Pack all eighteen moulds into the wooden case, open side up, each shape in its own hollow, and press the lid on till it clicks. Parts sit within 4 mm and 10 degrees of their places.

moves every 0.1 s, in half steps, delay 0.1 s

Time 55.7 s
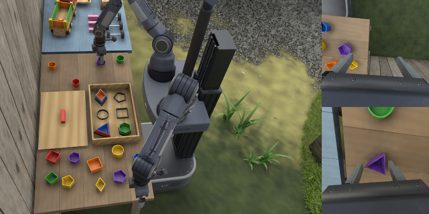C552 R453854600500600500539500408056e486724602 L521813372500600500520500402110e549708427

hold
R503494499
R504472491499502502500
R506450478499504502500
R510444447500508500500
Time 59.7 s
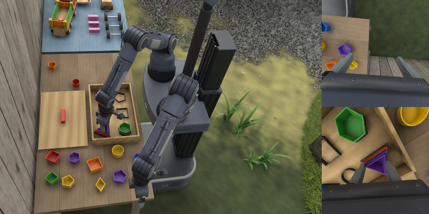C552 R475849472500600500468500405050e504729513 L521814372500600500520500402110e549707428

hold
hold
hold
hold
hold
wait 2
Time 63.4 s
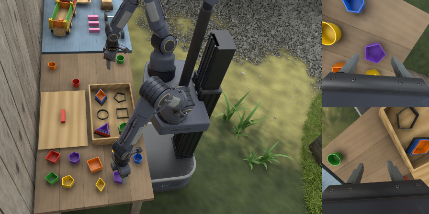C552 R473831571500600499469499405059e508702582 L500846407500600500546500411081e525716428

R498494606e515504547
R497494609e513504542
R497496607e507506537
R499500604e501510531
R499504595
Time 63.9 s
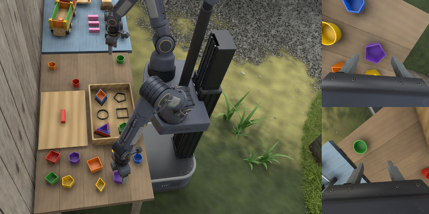C552 R472829603500600500470500405059e512704596 L500846407500600500546500411081e525716428

R499508572
R500510547
R502506523
R501500507
hold
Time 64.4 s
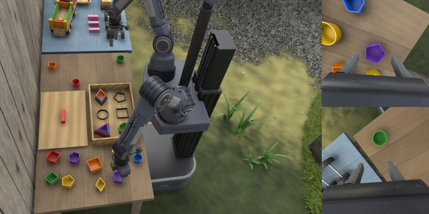C552 R472831617500600500470500405059e510706600 L500846407500600500546500411081e525716428

hold
hold
hold
R503500499 L501500498
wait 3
L502520501
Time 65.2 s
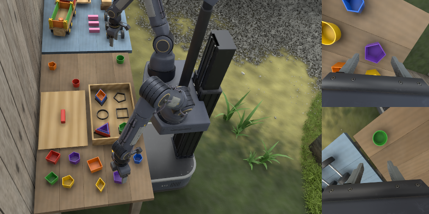C552 R472831617500600500470500405059e510706600 L500846407500600500546500411081e525716428

L503538499
L503542499500498500500
L501532498
L502520501
L502510501
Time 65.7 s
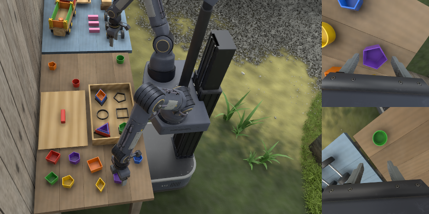C552 R472831617500600500470500405059e510706600 L500855406500600500547500412081e520723424

L502504501
hold
hold
L502498501500500500478
hold
hold
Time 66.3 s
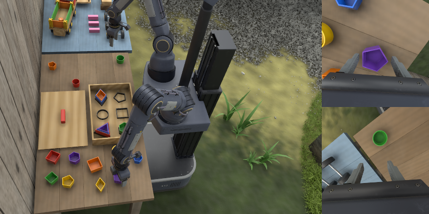C552 R472831617500600500470500405059e510706600 L500856406500600500547500412081e519723424

hold
hold
hold
L502494501
L500470509499502502500
L500444524499504502500
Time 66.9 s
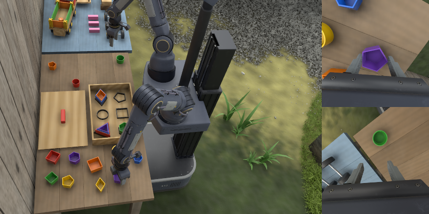C552 R472831617500600500470500405059e510706600 L500855406500600500547500412062e520723424

L498438555500508500500
L494444586501512498500
L493458603501514498500
L491472607500514500500
L492480609500516500500
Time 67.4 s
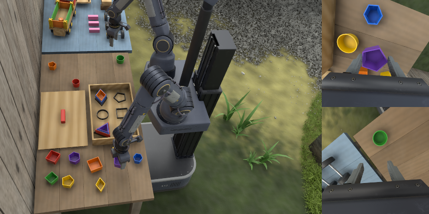C552 R472831617500600500470500405059e510706600 L499841426500600499538499407062e525709441

L493484612502516501500
L493490612502516501500
L492494614500516500500
L491496611500514500500
L490498613502516501500
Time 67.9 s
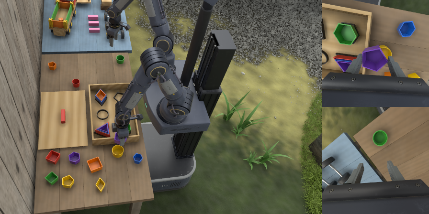C552 R472831617500600500470500405059e510706600 L496838456500600499524499403062e521705461

L494500610502516501500
L493502612500516500500
L491504611500514500500
R501498498 L491506611503516499500
L491508611503516499500
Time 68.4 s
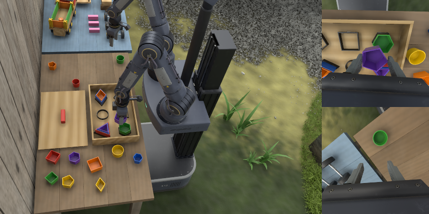C552 R472831617500600500470500405059e510706600 L494839484500600499511499401062e519706478

L492510609502516501500
L491514611502516501500
L491516607502514501500
L493520603502514501500
L494524597502514501500
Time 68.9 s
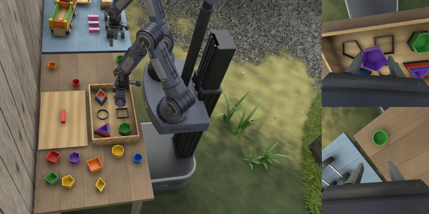C552 R472831617500600500470500405059e510706600 L491842514500600499497499400062e518712498

L496526569500510500500
L496524545500506500500
L499514520
L503504504502502501500
hold
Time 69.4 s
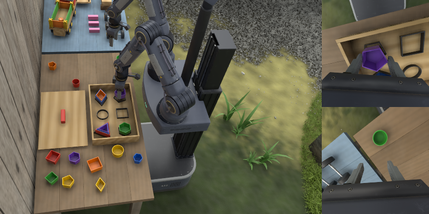C552 R472831617500600500470500405059e510706600 L490849531500600499489499401062e516719510

L501498498
L501500498
L501510498
L502520496
L501520498
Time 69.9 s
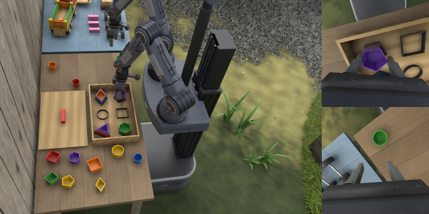C552 R472831617500600500470500405059e510706600 L490850531500600500488500401062e516720511

L501516498
L501510498
L503506499500500500508
hold
hold
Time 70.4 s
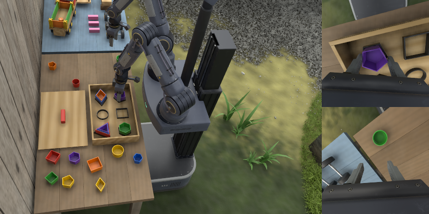C552 R472831617500600500470500405059e510706600 L490854531500600499488499401063e513723512

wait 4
L501498498
hold
L502498496
hold
hold
hold
L503472490
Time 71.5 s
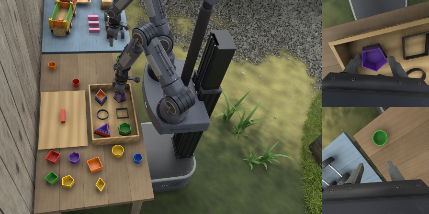C552 R472831617500600500470500405059e510706600 L490854530500600499488499401070e513722512

L503444475502504501507
R504498497 L506440441502510501500
L507454410500516500500
L506466394500518500500
L506476390498520499500
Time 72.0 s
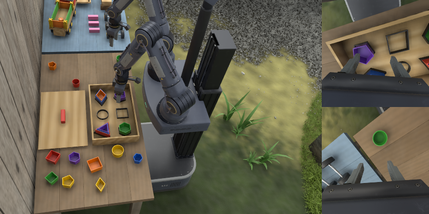C552 R472831617500600500470500405059e510706600 L491842516499600500479500402077e517711494

L508488391498520499500
L510492387500520500500
L510496387500520500500
L507500388500520500500
L507504388498520499500
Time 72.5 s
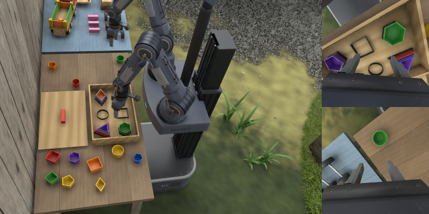C552 R472831617500600500470500405059e510706600 L492839489500600501463501407077e517707475

L508506386497520501500
L509508389499520502500
L508510391500520500500
L506514394500518500500
L507518401498516499500
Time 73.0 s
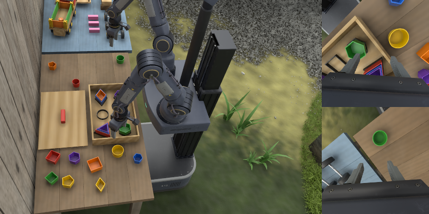C552 R472831617500600500470500405059e510706600 L494841459500600501446500416077e519709452

L506522423497514501500
L505520453499510502500
L501512479
hold
hold
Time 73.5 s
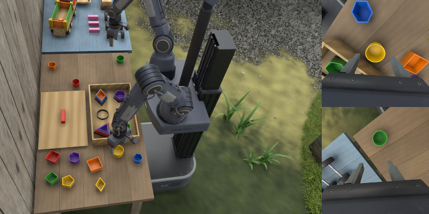C552 R472831616500600500470500405059e510706600 L495846442499600500437500422077e519713439

hold
L503500499
L503502499
L502520501
L502536501
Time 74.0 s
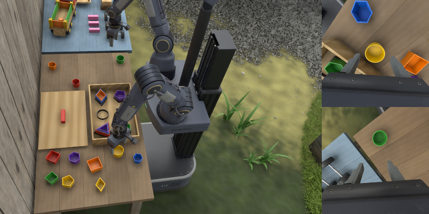C552 R472831617500600500470500405059e510706600 L495847442499600500437500422077e519713439

L502538501
L501532498
L500522500500500500500
L502510501
hold
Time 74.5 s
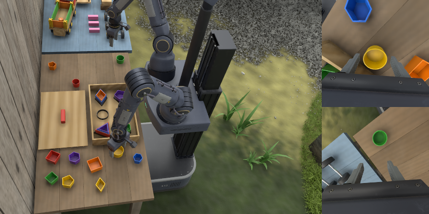C552 R472831617500600500470500405059e510706600 L494855442500600500437500422077e510720440

L503500499
L503500499500500500478
hold
hold
hold
hold
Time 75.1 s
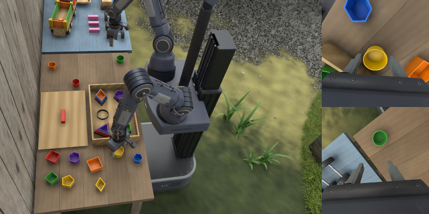C552 R472831617500600500470500405059e510706600 L495856442500600500437500422060e510720440

hold
L500494500
L500470500
L500442504
L493422519500496500500
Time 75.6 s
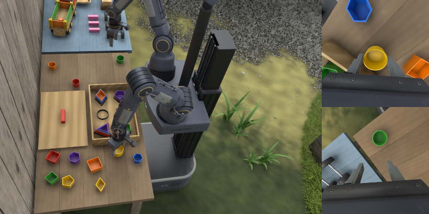C552 R472831616500600500470500405059e510706600 L494850442500600500438500422059e516715440

L485414537500494500500
L472430562500490500500
L465454583500486500500
L460478592501484498500
L456494596500482500500
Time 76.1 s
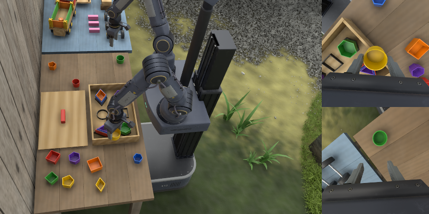C552 R472831617500600500470500405059e510706600 L488834457500600500445500417059e524707447

L457508595500482500500
L460518594502484501500
L460526592502484501500
L460530589502484501500
L462534584502484501500
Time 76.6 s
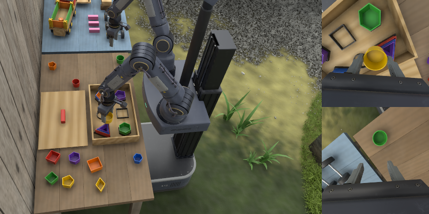C552 R472831617500600500470500405059e510706600 L476839483501600500459500409059e512711465

L466538575499486502500
L476536555499490502500
L485530535
L495518515502498501500
hold
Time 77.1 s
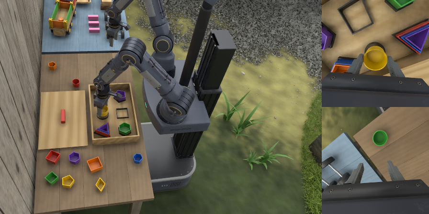C552 R472831617500600500470500405059e510706600 L469848498500600499467499405059e502720480

hold
hold
L502510496
L504520497
L504522497
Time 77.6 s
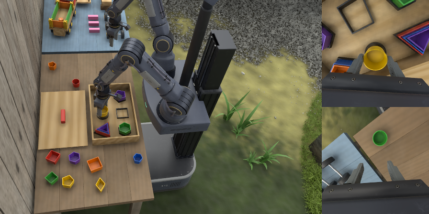C552 R472831617500600500470500405059e510706600 L469850498500600500468500405059e501721481

L503518499
L501512498
L501506498500500500510
L503502499500500500509
L503498499
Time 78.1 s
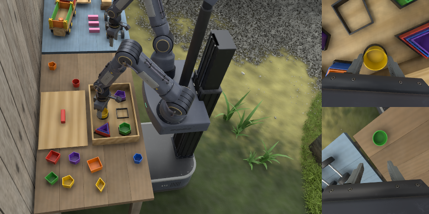C552 R472831617500600500470500405059e510706600 L469854498500600500468500405059e498724482

L503498499
hold
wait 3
L501478498
L502456492500498500509
L503454466502490501500
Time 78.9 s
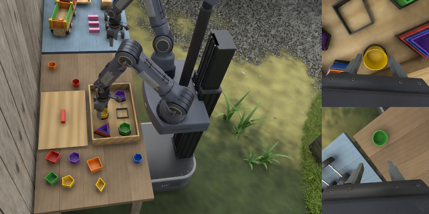C552 R472831617500600500470500405059e510706600 L469852498500600500468500405068e499723482

L503466437500482500500
L501478414500474500500
L501484401500470500500
L501488396500470500500
L501490396500470500500
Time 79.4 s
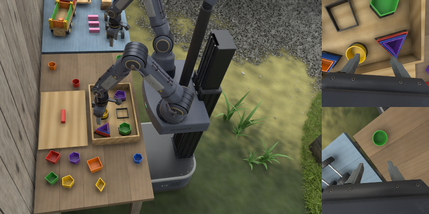C552 R472831617500600500470500405059e510706600 L469844481500600500486500401077e505716469

L502492394500468500500
L502496394500468500500
L502498399500470500500
L502500394500468500500
L499500395499468502500
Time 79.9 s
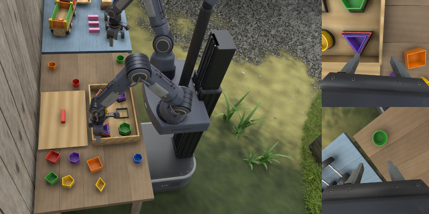C552 R472831617500600500470500405059e510706600 L469842453500600501514501401077e508716453

L500504398498470499500
L503506402498470499500
L503510410500474500500
L501514434500480500500
L500516458499488502500
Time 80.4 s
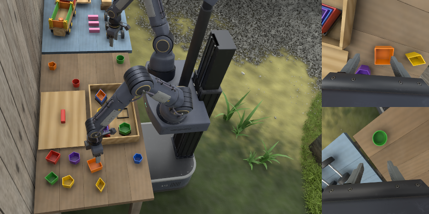C552 R472831617500600500470500405059e510706600 L469844426500600500542500409077e510720441

L501510480499494502500
hold
hold
hold
L503500499
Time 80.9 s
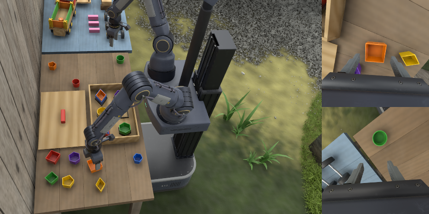C552 R472831617500600500470500405059e510706600 L469846420500600500547500412077e509722438

hold
L502510501
L502528501
L502540501
L503536499
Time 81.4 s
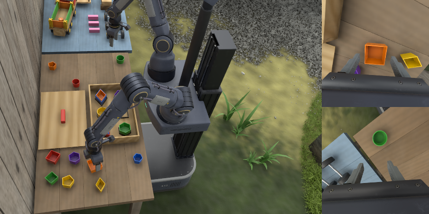C552 R472831617500600500470500405059e510706600 L469852421500600500547500412077e506726437

L503526499
L502514501
L502506501
hold
hold
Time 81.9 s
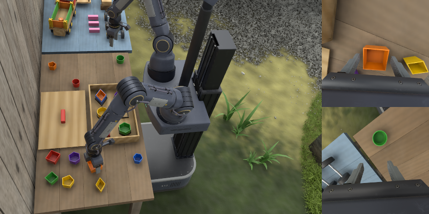C552 R472831617500600500470500405059e510706600 L469856421500600500547500412077e504728436

L502500501500500500478
hold
hold
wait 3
L502494501
L503470504
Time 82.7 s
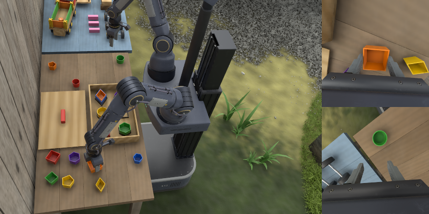C552 R472831617500600500470500405059e510706600 L469856421500600500547500412058e504728436

L507446512
L515434538500504500500
L523438564500506500500e531446550
L527450584500508500500
L529462592500510500500
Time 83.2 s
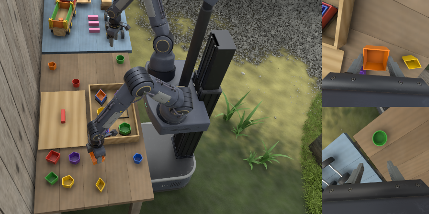C552 R472831616500600500470500405059e510706600 L472842431499600500544500410058e512715446

L533474593501510498500
L533482598501510498500
L533490598500510500500
L534494596500510500500
L533498598500510500500
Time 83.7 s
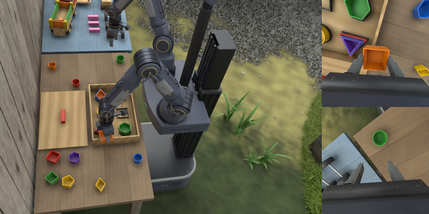C552 R472831617500600500470500405059e510706600 L480837456500600499535500407058e517708460

L533502598500510500500
L533506598502510501500
L533510598503510499500
L533514598501510498500
L531520592500510500500
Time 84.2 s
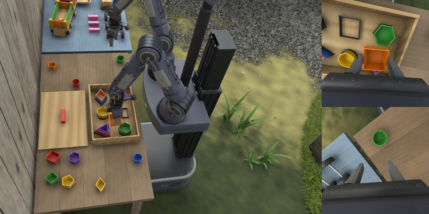C552 R472831617500600500470500405059e510706600 L489838483500600500527500404058e517707479

L532528586502510501500
L528532576502508501500
L519534553502506501500
L510532529
L506518512
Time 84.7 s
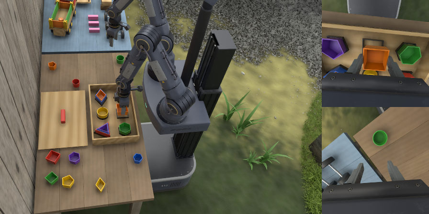C552 R472831617500600500470500405059e510706600 L495846502500600499520500402058e515712493

hold
hold
L502500496
L502502496
L501512498
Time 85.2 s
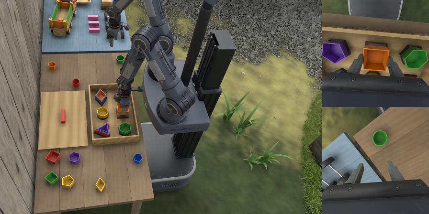C552 R472831617500600500470500405059e510706600 L496848504500600500519500402058e513714495

L501520498
L501522498
L503518499500502500500
L503512499
L503506499500500500510
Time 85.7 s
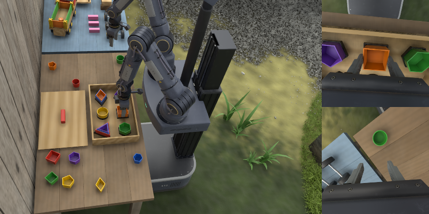C552 R472831617500600500470500405059e510706600 L496853503500600500519500402058e509717497

L500502500500500500508
hold
hold
hold
hold
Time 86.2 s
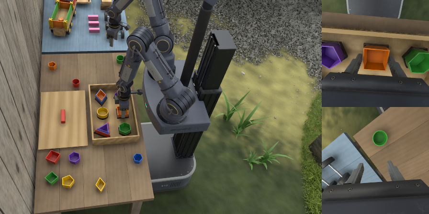C552 R472831617500600500470500405059e510706600 L495854503500600500519500402066e509718497

hold
hold
L502476496
L499456493500500500503
L483458470500504500500
L465468443500508500500
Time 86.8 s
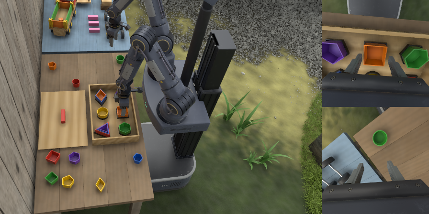C552 R472831617500600500470500405059e510706600 L494847501500600500517500402069e513713492

L449478425500512500500
L445484416500514500500
L444488413500514500500
L444490413500514500500
L441492410500514500500
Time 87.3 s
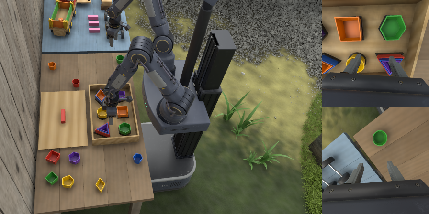C552 R472831617500600500470500405059e510706600 L479843479500600500505500400069e509713470

L442496412500514500500
L442496412499514502500
L442496412499514502500
L442498412499514502500
L444500413500514500500
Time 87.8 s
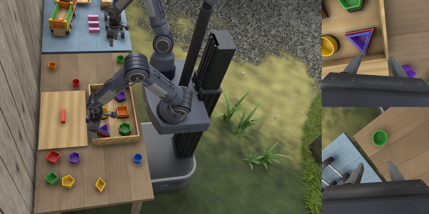C552 R472831617500600500470500405059e510706600 L462842455500600500492500400069e506718453

L442502412500514500500
L442504412499512502500
L445508416499512502500
L451510426500512500500
L461514442500510500500
